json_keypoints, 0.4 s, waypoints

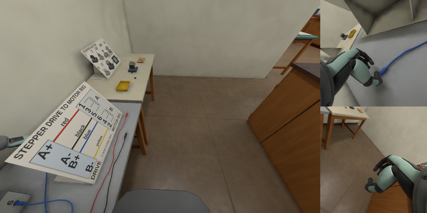R 246 -447 334, 0 0 -100, 100 -1 0, 14, tips 14 21 91, 14 58 92, 5 37 62. L 334 661 33, 0 0 -100, -83 56 0, 14, tips 14 -21 90, 15 -58 91, 5 -37 62. Base. Camera 103 4 599, 70 3 -71, 4 -100 0
{"right": {"points": [245.3, -447.1, 453.6, 228.6, -447.0, 333.5, 262.5, -447.2, 333.6], "thumb": [14.1, 20.8, 90.7], "index": [14.5, 58.0, 91.7], "middle": [5.4, 36.7, 62.3]}, "left": {"points": [334.3, 660.5, 153.3, 320.1, 670.2, 33.4, 348.1, 651.0, 33.3], "thumb": [14.2, -20.5, 90.1], "index": [14.5, -57.7, 91.4], "middle": [5.0, -36.7, 62.3]}, "base": [0.0, 0.0, 0.000]}

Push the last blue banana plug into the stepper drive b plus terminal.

{"right": {"points": [245.4, -446.8, 453.6, 229.1, -446.8, 333.6, 262.3, -446.9, 333.6], "thumb": [14.2, 20.6, 90.7], "middle": [5.3, 37.1, 61.4]}, "left": {"points": [331.5, 657.1, 124.9, 317.1, 666.6, 4.9, 345.3, 647.4, 4.9], "thumb": [14.2, -20.4, 90.1], "index": [14.5, -57.2, 91.3], "middle": [5.0, -36.8, 61.7]}}
